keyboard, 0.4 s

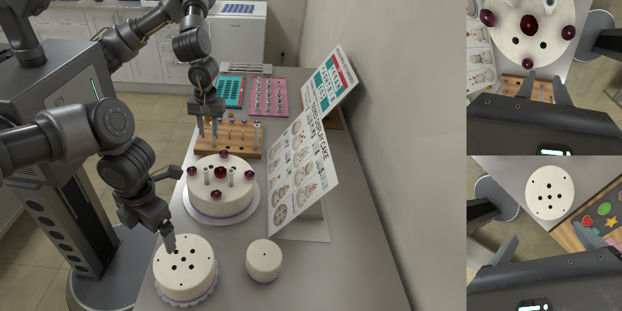R -180 534 350, 0 100 0, 82 0 -58, 110. L -83 559 756, 0 100 0, -98 0 17, 36. Base. Camera 1579, 0 66 75, 100 0 0

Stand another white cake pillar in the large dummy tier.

L> d3 f15 w91
